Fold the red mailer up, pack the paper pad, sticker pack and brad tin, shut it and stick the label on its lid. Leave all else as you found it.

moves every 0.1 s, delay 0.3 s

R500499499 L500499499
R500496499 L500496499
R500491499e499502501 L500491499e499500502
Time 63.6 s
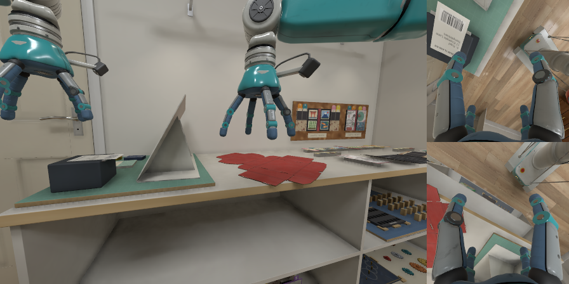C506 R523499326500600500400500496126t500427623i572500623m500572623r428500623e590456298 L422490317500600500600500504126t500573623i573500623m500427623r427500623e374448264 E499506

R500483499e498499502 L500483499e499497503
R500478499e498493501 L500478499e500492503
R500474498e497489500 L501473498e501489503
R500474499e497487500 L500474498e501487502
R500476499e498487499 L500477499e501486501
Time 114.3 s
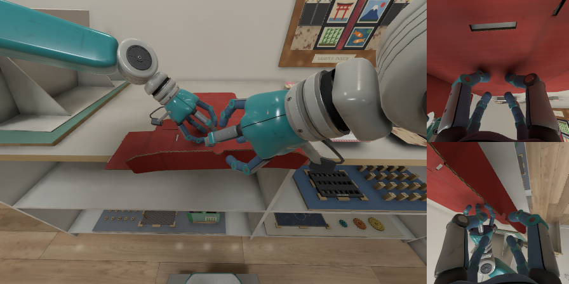C542 R507537299448570549417470453050t500468624i532500623m500531623r469500623e592537250 L497556331564577500447545572037t500525623i526500623m500475623r475500623e407487294 E500542

R525491495492508509500t500497500i503500500m500503500r497500500 L498492496t500512501i532500500m500497500r497500500e498492502
R524491496492508508500t500491500i510500500m500510500r490500500 L498493497500500502500t500512499i534500495m500490500r491500500
R524492496492508508500t500497500i503500500m500504500r496500500 L498495497500500505500t500502499i525500495m500493500
R523493497492508509500t500490500i510500500m500511500r489500500 L499497496500500507500t500504499i522500494m500489500r489500500
R520494498492508509500r492500500 L500498495500500508500t500504499m500490500r489500500
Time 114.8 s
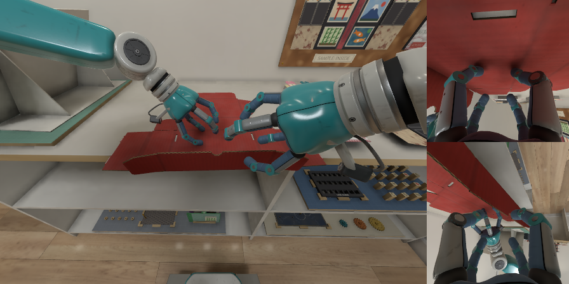C542 R516534298444569547417456466064t500461624i538500623m500538623r462500623e599537242 L497553330564577499447545572058t500539624i544500625m500468623r468500623e407484295 E500542

R518495500492508508500 L500499496500500509500t500507500m500489500r489500500
R517496501492508508500 L499498497500499509500i492500502
R517496501491508508500e502501486 L500498497500499509500t500508500i486500504m500491500r491500500
R516496501491508508500e501502488 L500498497500499509500t500505500i485500504r494500500
R515498503491508508500 L500498497500500509500t500509500i495500502m500490500r491500500
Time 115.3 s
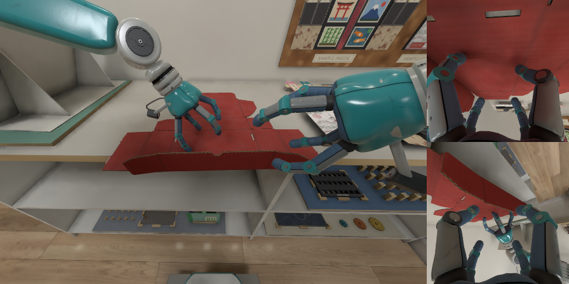C542 R528531297441567545422439487085t500451624i548500623m500549624r451500623e605536234 L497552328554584498442539571079t500547623i572500619m500454623r454500623e410478297 E500542

R514499507491508508500 L500498497500500509500t500504500i497500501m500495500r496500500
R512499510491507508500 L500499496501499509500t500509500i506500500m500490500r490500500
R510500511491507508500 L499499496501499509500t500503500i501500500m500497500r497500500e515488504
R510501512491507508500 L500498496500499508500t500510500i509500500m500491500r490500500e514488503
R510501512491508508500 L500498497500499508500t500502500i502500500m500498500r498500500
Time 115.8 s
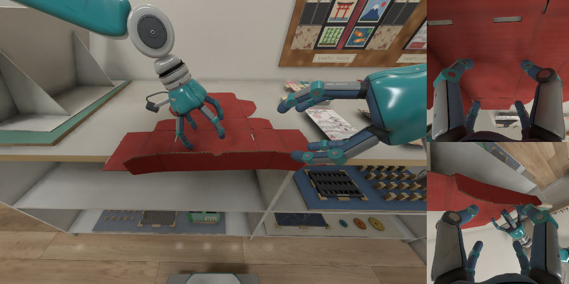C542 R536530299437565543431428509086t500450624i549500623m500550623r450500623e606537229 L496552326539592499435529571102t500558623i559500623m500443623r443500623e416471300 E500542

R510501514491508508500 L500499497500500509500t500509500i509500500m500491500r491500500
R510501516491507508500 L501498497500500509500t500502500i502500500m500498500r498500500
R511502519491507508500 L500498497500499509500t500509498i510500498m500491498r490500498
R511503522490507507500 L500499496500499509500t500502500i503500500m500497500r497500500
R510503523490507507500 L500499496500499509500t500510496i510500496m500490496r490500496
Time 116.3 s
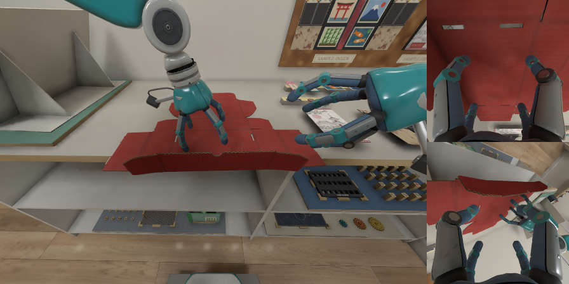C542 R542531306433562541446422531086t500450624i549500623m500550623r450500623e605537230 L496552325524597499431518570120t500567624i567500623m500433623r434500624e424466301 E500542

R510504522490507507500e493501514 L500498497501499509500t500502500i501500500m500498500r499500500
R510504521491508507500 L500498497501500509500t500509495i509500495m500491495r491500495
R508504521490507507500 L500500496500500508500t500501499i502500499m500498499r498500499
R506504520490507508500 L501505496500500505500t500509494i509500494m500491494r491500494
R505505519490507507500 L500511498t500510492i511500492m500490492r489500492
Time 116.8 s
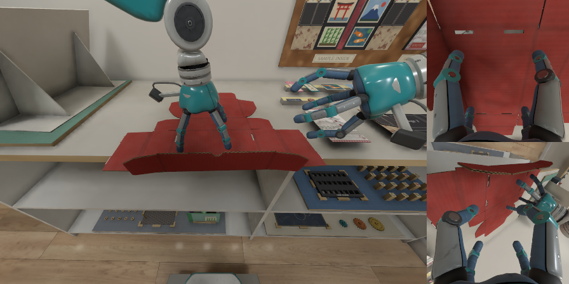C542 R547533317430560538462423551086t500450624i549500623m500550623r450500623e603537237 L496552323508600500427506569126t500577621i576500621m500424621r424500621e432463302 E500542

R504505519490507507500 L499514498
R504505518490507507500 L500514498r494500495
R503506518490507507500 L501514498i502500498m500497498
R502506518490506507500 L500513497e504507499
R498507518489506507500 L499507498500501500500
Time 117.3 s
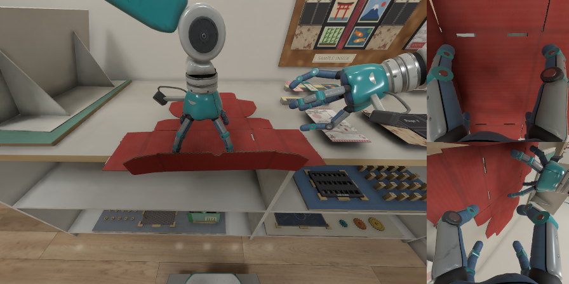C542 R550536329426557536480431569086t500450624i549500623m500550623r450500623e600536244 L495556322500600500427500569126t500588613i588500614m500413614r412500614e437466302 E500542

R495510517489506506500 L500501499500503500500
R493511517489506506500 L500499498500504500500
R493511517489507506500 L500499498500503500500
R493511517489507507500 L500501499500502500500
R493510515490506506500 L500502499
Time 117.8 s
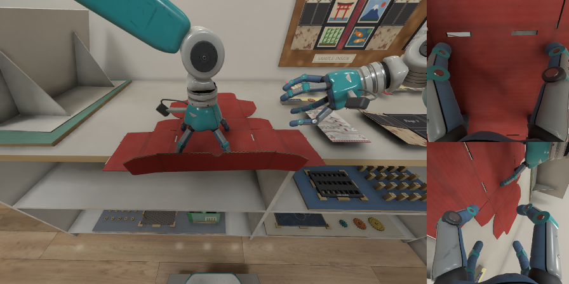C542 R550541339423555533497445583086t500450624i549500623m500550623r450500623e596534252 L495562321500600500429500570126t500590611i589500612m500410612r410500612e438469301 E500542

R495505510494503504500 L500502499
R498501503
Li501500500m500501501
hold
Lr501500501
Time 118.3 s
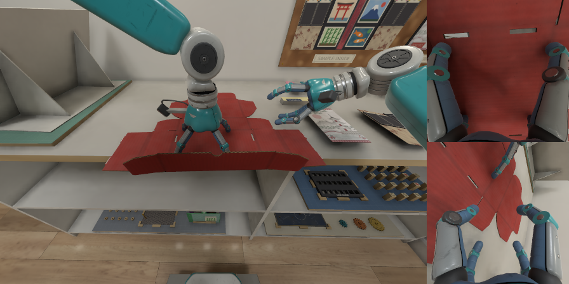C542 R546547347420552531510461592086t500450624i549500623m500550623r450500623e591532259 L496562321500600500431500572126t500590611i590500612m500409611r410500611e438469301 E500542

Lm500502501
R501498499
R501498498
Lt500499501i499500500m500502501
hold
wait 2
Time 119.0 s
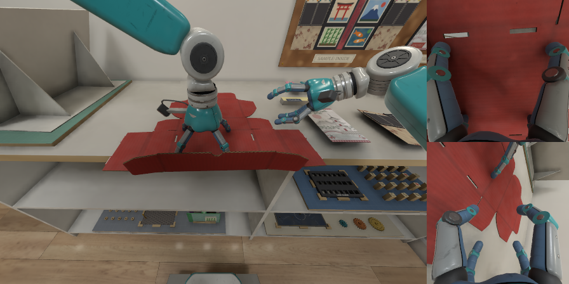C542 R547546347420552531510461591086t500450624i549500623m500550623r450500623e591532259 L496562321500600500431500572126t500590611i591500612m500410611r410500612e438470301 E500542

L499500498504500501500
L499499498507500501500
L499499499508500500500
L499499499508500500500
L499499499508500501500m500501501
L499499499509500501500
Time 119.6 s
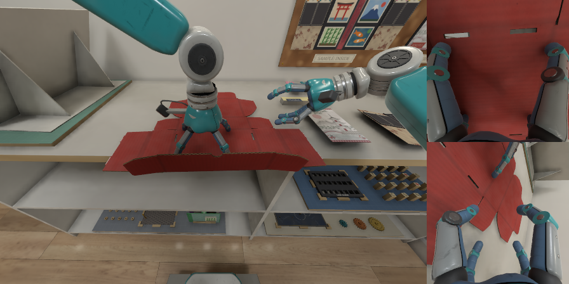C542 R547546347420552531510461591086t500450624i549500623m500550623r450500623e591532259 L496562321500600504431497572126t500590612i590500612m500410612r410500612e438468301 E500542

L499499499509500500500
L499499499508500500500t500500499m500502502e505493500
hold
Lm500503502
L499501500502500500500t500501500i499500501m500502501
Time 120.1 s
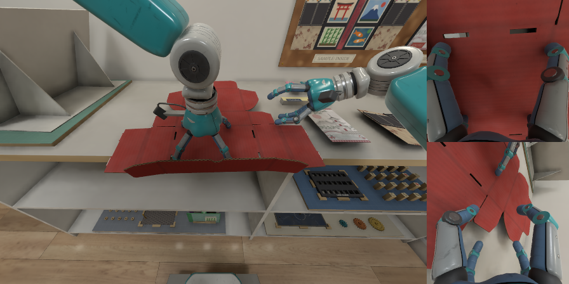C542 R547546347420552531510461591086t500450624i549500623m500550623r450500623e591532259 L496561321501598518431488571126t500590612i590500612m500409611r410500612e439464302 E500542

Lt500497503i493500505m500506504r506500504
Lt500493505i486500508m500512507r513500507
R499499500 L499501500501500501500t500491505i485500508m500515508r515500507
R491499501500499500500 Lt500495502i490500506m500511506r508500504
R482500503500498500500 Lt500501500i494500504m500507504r501500501
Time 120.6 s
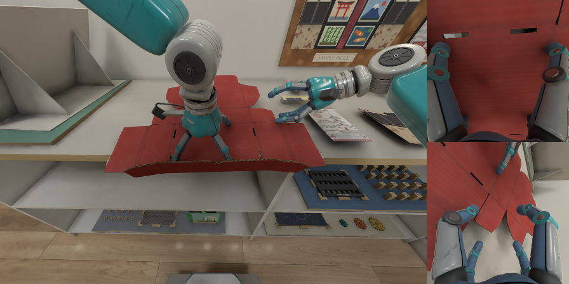C542 R547545347420552531510461591086t500450624i549500623m500550623r450500623e591532259 L496559321501598522431485571126t500590612i590500612m500409611r410500612e439462302 E500542

R478500504500497500500 Lt500504498i496500502m500504503r497500499
R478500503500497500500 Lt500504498i498500501m500503502r496500498
R478499502500497500500 Lt500506496i502500498m500498499r491500494
R478499501e486497505 L499502501i503500498r490500493
R478498501500499500500 Lt500503498r491500494
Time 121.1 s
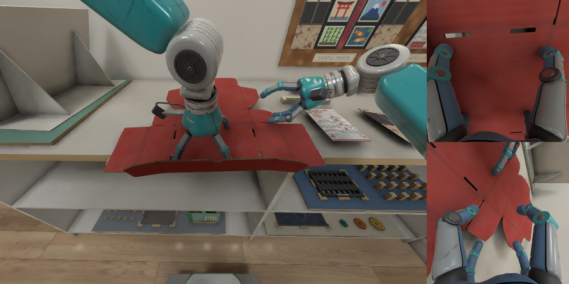C542 R541546348420552529508461592086t500450624i549500623m500550623r450500623e588532261 L496559321501598521431485571126t500584615i588500613m500411612r418500617e440461302 E500542

R477497500
R477497498501499499500 Li502500499
R476496497502499499500r502500500
R476497497502499500500 Lm500501501
R478497497502498500500 Lm500502501r499500499
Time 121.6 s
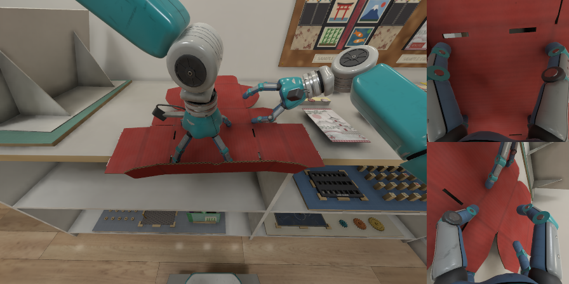C542 R529546348419552527505461592086t500450624i549500623m500550623r449500623e581531263 L495560321501598522431485571126t500590612i590500612m500409611r408500611e440462302 E500542

R485498497r503500501 Li499500501r501500501
Li498500501m500503502r502500501
R498499498r504500501 Li497500502
Rr503500500 Lm500503502r502500501
Rr503500500 Li497500502
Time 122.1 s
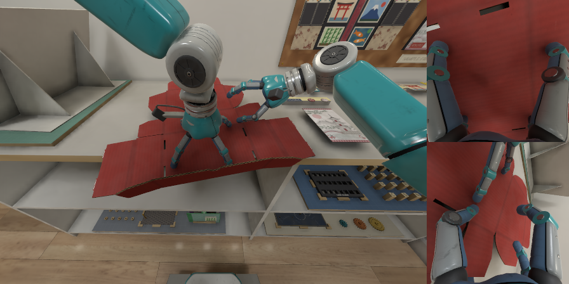C542 R519545348419552526502457590086t500450624i549500623m500550623r449500623e577532264 L495560321501598522431485571126t500590611i592500610m500409611r408500610e440462301 E500542

R499499498501499500500 L500500501500499500500
R500499497504496498500r501500500 L500501501498499500500m500504502r501500501
R500499495506494497500 L500502501497499501500i497500502
R500499495507493497500 L500502501496499501500i496500502m500503502r502500501
R501500495507492496500 L500502501496500501500m500503502
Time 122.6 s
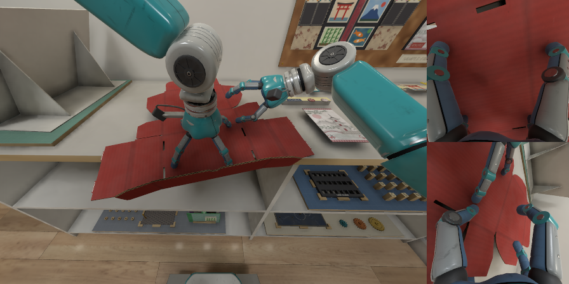C542 R518545347419552526501457590086t500450624i549500623m500550623r451500623e577532264 L495560321501598521431485571126t500590611i591500611m500409611r410500611e439462302 E500542

R501502495508491496500 L499503501495500501500i497500502
R502503494509490496500r500500499 L499503501494499501500
R502503494509489496500r501500500 L499503501493499501500
R502503494509489496500 L499503500493500501500
R502501494509490496500 L499503500495500501500
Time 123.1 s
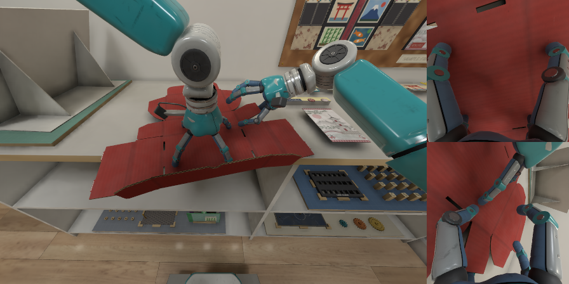C542 R518546345419554521486446583086t500450624i549500623m500550623r450500623e579531264 L496561321501599513431491572126t500590611i589500612m500410612r410500612e439464302 E500542

R502500494510491497500r504500500 L499503500496500500500
R502500493510491497500r505500500 L499502499496500501500
R503500492510491497500 L499502499497499501500r501500501
R504498490510490498500r506500500
R504498488511489498500 Li499500501
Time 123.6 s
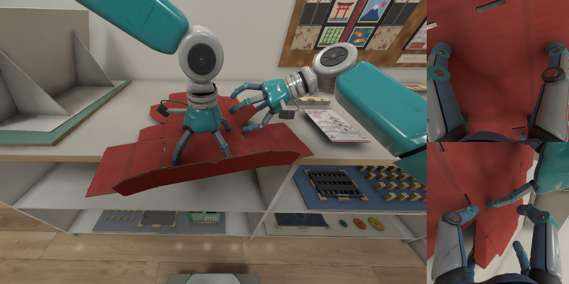C542 R519548342419557516467435568086t500450624i549500623m500550623r448500623e582531265 L496562321501600503431498573126t500590611i590500612m500410612r410500612e438468301 E500542

R504497487512489498500 Lt500499501
R505497487512489498500r505500500
R504498488511489499500 Lr502500502
R504499490511489499500
R504499491511490499500
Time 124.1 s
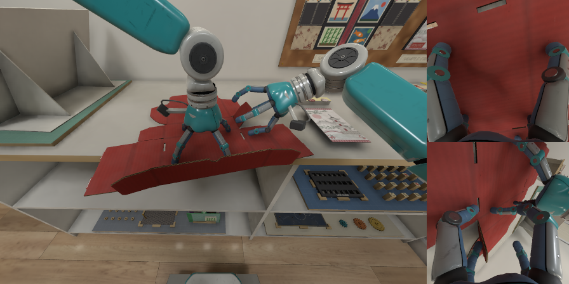C542 R521548336419557512453425546086t500450624i549500623m500550623r450500623e586531262 L496562321501600500431500573126t500590611i590500612m500410612r410500612e438469301 E500542

R504499489511490499500t500496500i504500500m500504500r498500501
R503499485511490499500r497500501 Lr502500501
R503498482511491498500r496500501
R503497481511491499500r498500500 Lt500499500m500503503
R504498484509492499500
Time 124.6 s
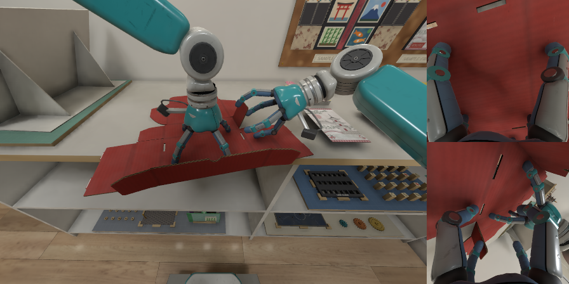C542 R524548331418557508445419520088t500449624i550500623m500551624r451500623e590532259 L496562321501600500431500572126t500590612i590500612m500410612r410500612e438469301 E500542

R502499491
R500499497502499500500
L500502499500500501500t500501500
hold
Lm500504502r502500501
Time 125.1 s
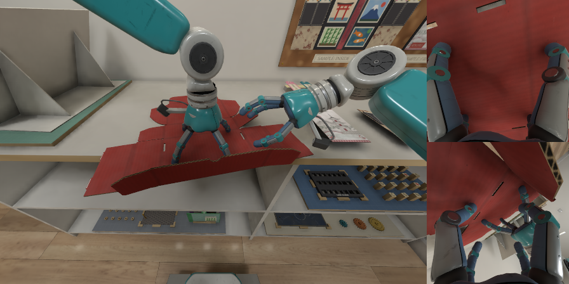C542 R525548323419558507442418498094t500446624i553500623m500553624r447500624e594534254 L496562321501600500431500572126t500589612i590500612m500410612r410500612e438469301 E500542

R505494501 L499501499500500501500
R516483503e506496505 L499500499499500502500
R522477506497502500500t500502500r499500500 L500498500497500504500
R518482510490508501500t500508500i490500500m500490500r509500500 L500497500497500505500i499500500
R510491512485512502500t500503500i498500500m500498500r501500500 L500497499497500504500i501500499m500501501
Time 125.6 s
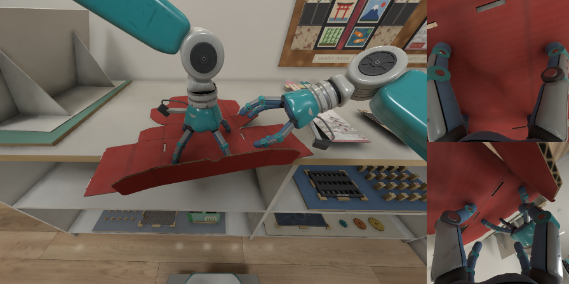C542 R526547323418557507442418498094t500446624i553500623m500553624r447500624e595534254 L496562321501600500431501572126t500590612i590500612m500410612r410500612e438469301 E500542

R504497508490508501500t500506500i491500500m500491500r508500500 Lm500498499
Rt500517497i476500496m500477496r523500496
Rt500499500i498500500m500498500r503500500
Rt500493500i509500500m500508500r492500500 L500499499500500500500m500499499
hold
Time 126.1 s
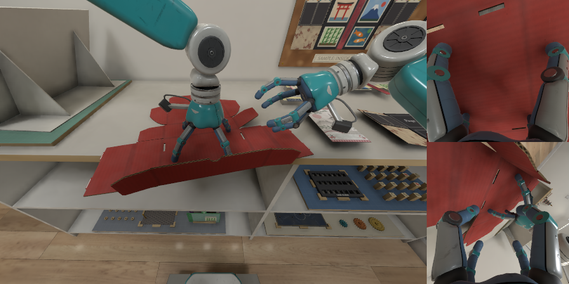C542 R533540328418557508445419517083t500451624i548500623m500548624r451500624e597531257 L496561321496600496431500573126t500590612i589500612m500412613r410500612e440469301 E500542

hold
hold
hold
R501498503495504501500m500501500 L500499499499500501500r501500501
R502499506491507501500 L500499499499500502500
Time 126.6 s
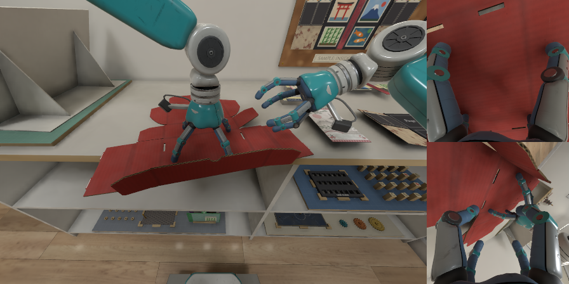C542 R533540328419557508444419518084t500450623i548500623m500548623r451500624e597531257 L496561321497600496431500573126t500590612i590500612m500410612r410500612e440469301 E500542

R502499507489509501500 L500499499499500502500
R502499507489509501500 L500499500499500502500
R502499508489509501500 L500499500498500502500
R502499508489509501500
R502499507489508502500 L499500499498500502500
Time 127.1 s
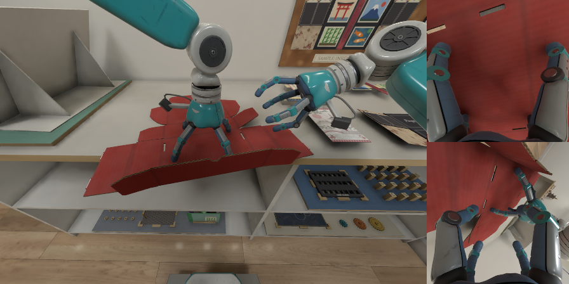C542 R534540330419557509447421531086t500450623i550500623m500549623r450500623e596531258 L496560321495600495431500572126t500590612i590500612m500410612r409500611e441469301 E500542

R502499507489509502500
R503500511485513502500
R503499515480516502500 Lr503500502
R503499516478518503500
R504499516477518503500
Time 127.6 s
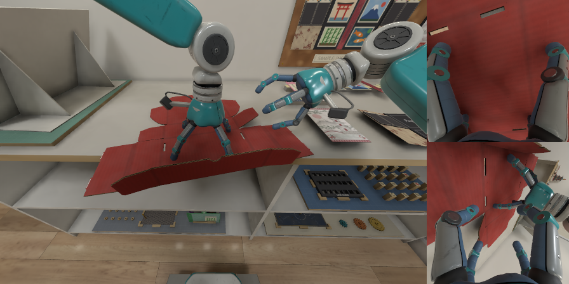C542 R535540334418557510457429555086t500450623i550500623m500549623r450500623e595530261 L496560321493600493431500573126t500590612i590500612m500410612r409500611e442470301 E500542

R505500516477518504500
R504499516478518504500
R504500516478519504500 Lr503500503
R504499516478519504500
R504499516478518504500 Lr504500503
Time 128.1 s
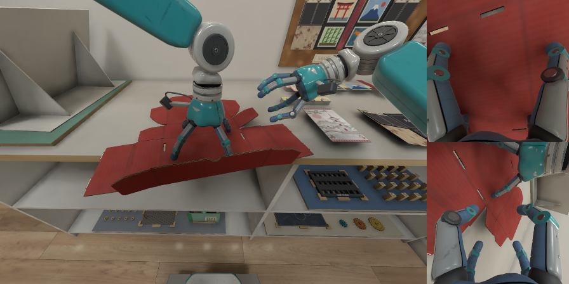C542 R537541343419557513483457588086t500450623i550500623m500550623r450500623e592527267 L496560321493600494431500573126t500590612i590500612m500410612r409500611e442470301 E500542

R504500515479517504500
R503506508487511502500
R501511502
R500514499 Lr504500503
R500513499 Lr505500503
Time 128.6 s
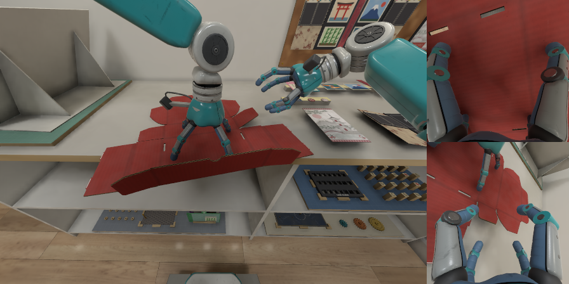C542 R539541352419557516517496598086t500450623i550500623m500550623r450500623e589523272 L496560321493600494431500573126t500590612i590500612m500410612r409500612e442470301 E500542

R500513498
R500512497
R501507493
R503502488
R504501485500503500500
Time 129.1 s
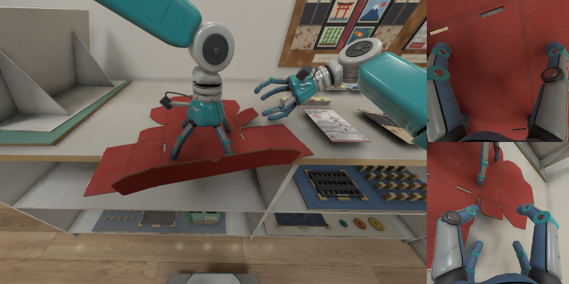C542 R539548352420558517520500598086t500450623i550500623m500550623r450500623e588524271 L496560321493600494431500573126t500590612i590500612m500410612r410500612e442470301 E500542

R504500485500507500500r496500500
R503499485499510500500
R503499486499511500500r494500499
R503500486500511501500e496515475
R502500487500510501500r494500499
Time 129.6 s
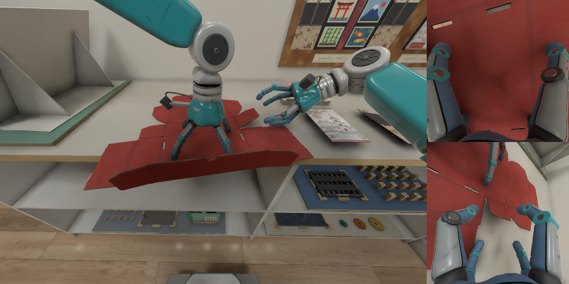C542 R541551347421558521525499597086t500450623i550500623m500550623r454500624e589529264 L496560321493600494431500573126t500590612i590500612m500410612r410500612e442470301 E500542

R501500491500507500500
R501499497r493500500
R500495505
R499490509r493500500
R498491508
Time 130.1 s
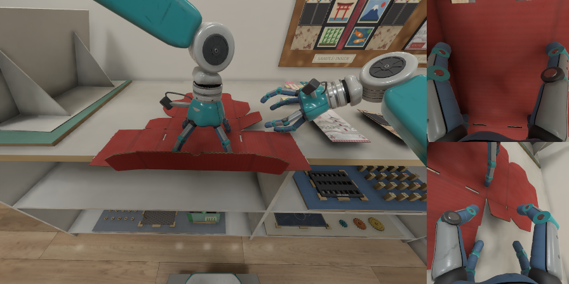C542 R542550342426557534542500591086t500450623i550500623m500550623r452500623e588536253 L496560321493600494431500573126t500590612i590500612m500410612r410500612e442470301 E500542

R499495503r502500500
Rr504500500
hold
R500498500500499500500 L499500499
R499498501504496501500 L495497499
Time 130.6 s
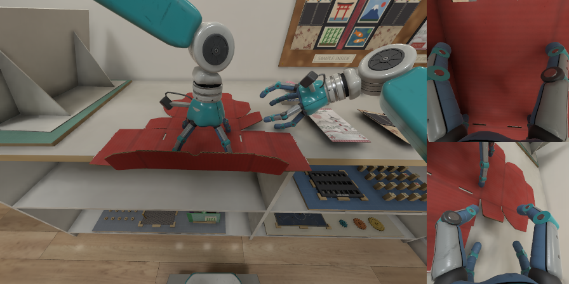C542 R542548344426557534542500591086t500450623i550500623m500550623r447500623e588535256 L496560321493600494431500573126t500590612i590500612m500410612r410500612e442470301 E500542

R498498502508494501500 L490494499500500500500
R498498502509492501500 L486495499502500498500
R497498502509492501500 L485497500503500497500r501500501
R498498502510492501500 L484498500504500496500r497500498
R498498502510492501500 L485499499504501496500
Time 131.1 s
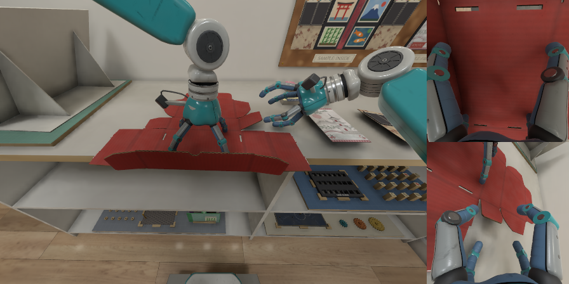C542 R541548345423554534536494593086t500450623i550500623m500550623r450500623e588534256 L493559321494600494431500573126t500590612i590500612m500410612r413500614e440468301 E500542

R497498502510492501500 L490503499
R497498502509492500500 L496507499
R498498502509491500500 L499509499500500500500
R498497502509492501500 L499509499
R499498501506495501500 L499505499
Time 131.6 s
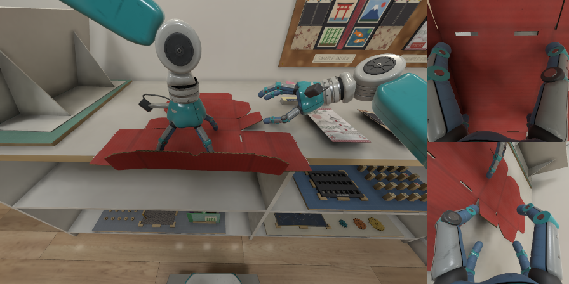C542 R540547346417547531522477595086t500450623i550500623m500550623r450500623e588533258 L486560321499600500432500573126t500590612i590500612m500410612r411500612e430466302 E500542

L499503499
R500499500 L499502499504500501500t500499500e503495500
L499501499507500501500e506492501
L499501499509500501500
L499500499510500501500
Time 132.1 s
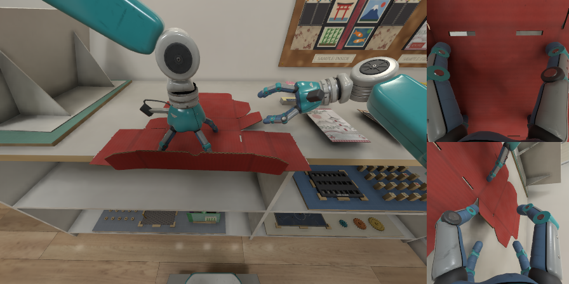C542 R539547347414544527513468594086t500450623i550500623m500550623r450500623e588532261 L486562321500600500432500573126t500591612i590500612m500409611r410500612e429468302 E500542

L499500499510500501500m500502501
L499500499510500501500i499500501m500502502
L499500499510500501500
L499500499510500500500m500503502
hold
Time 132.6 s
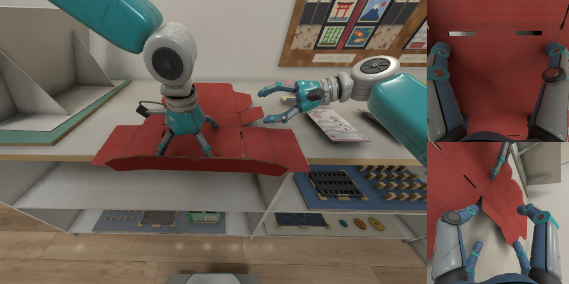C542 R539546347414544527513468594086t500450623i550500623m500550623r450500623e588532261 L486560321501599515432489572126t500590611i591500611m500409611r410500612e431463302 E500542

hold
Lm500504502
Li498500502
R498499499
R492500494499501500500 Lt500500501i497500502m500503502
R484502489498501500500
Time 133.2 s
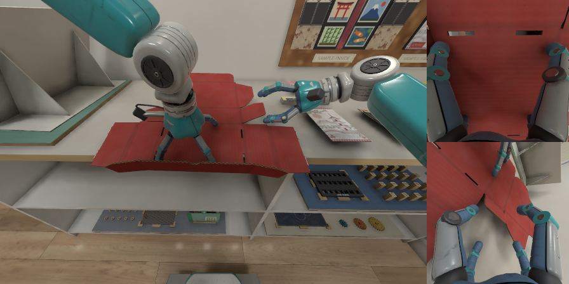C542 R539546347414544527513468594086t500450623i550500623m500550623r450500623e588532261 L486560321501597524432483571126t500590611i591500611m500409611r410500612e431461302 E500542

R478501492 L498503501502499501500
R476500498
R475499501 Li497500502
R475499501
R475499503
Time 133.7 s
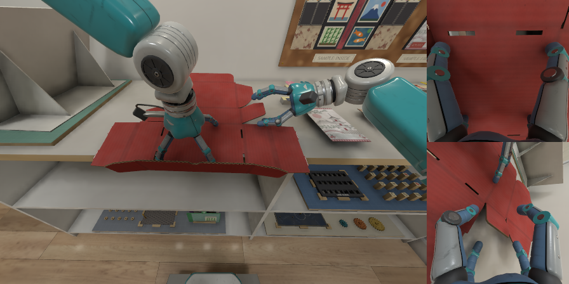C542 R533547344414544527514469594086t500450623i550500623m500550623r450500623e586534258 L486560321501597525432483571126t500590612i591500611m500409611r410500612e431461302 E500542

R475498504 Lm500504503
R476498505 Lr501500501
R477497506 Lt500500499
R482496504503500499500 Li496500502
R487495501506500497500
